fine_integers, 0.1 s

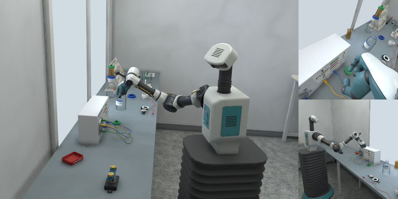R 498 -632 240, 32 16 -93, 17 -98 -11, 9, tips 17 30 106, 18 64 108, 7 44 74, -10 40 66, -21 39 59. Base. Camera 580 1330 896, -14 -94 -32, -99 13 5
49846,-63168,23984,-29520,-2300,-5129,911,1739,2971,10612,1763,6385,10758,663,4378,7392,-993,4013,6621,-2144,3900,5944,0,0,0

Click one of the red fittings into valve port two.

49790,-63131,24059,-29524,-2305,-5144,918,1698,2968,10583,1754,6362,10755,659,4371,7373,-998,4018,6550,-2106,3906,5928,-1167,-3593,-189
